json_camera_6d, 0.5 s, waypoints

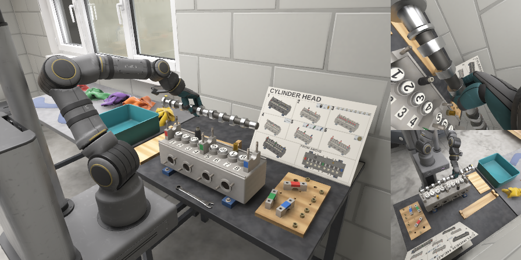R 1 -55 1024, 29 94 17, 74 -33 59, 0, tips 13 42 100, 19 47 102, 6 46 103. Base. Camera 1433, -5 -90 -44
{"arm": {"position": [0.001, -0.055, 1.024], "rotation": [-0.609, 0.041, 0.792, 0.739, -0.333, 0.586], "gripper": 0.000, "thumb": [0.013, 0.042, 0.100], "index": [0.019, 0.047, 0.102], "middle": [0.006, 0.046, 0.103]}, "base": [0.000, 0.000, 0.000]}

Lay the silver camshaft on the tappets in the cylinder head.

{"arm": {"position": [0.004, -0.022, 1.017], "rotation": [-0.601, 0.061, 0.797, 0.739, -0.340, 0.582], "gripper": 0.000, "thumb": [0.021, 0.076, 0.070], "index": [0.017, 0.029, 0.093], "middle": [0.004, 0.026, 0.091]}, "base": [0.000, 0.000, 0.000]}
